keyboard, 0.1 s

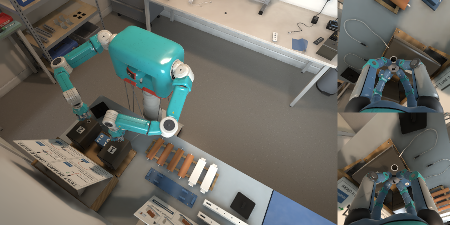R -496 1106 650, 0 100 0, 94 0 -35, 18, tips 0 -15 122, 16 0 122, 0 16 123, -16 0 122. L -273 1118 521, 1 100 0, 68 0 -73, 19, tips 0 15 122, 16 0 122, 0 -18 122, -18 0 122. Base. Camera 1337, 1 85 53, 100 -2 0

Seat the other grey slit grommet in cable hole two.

R> x15 L> a2 f8 x15
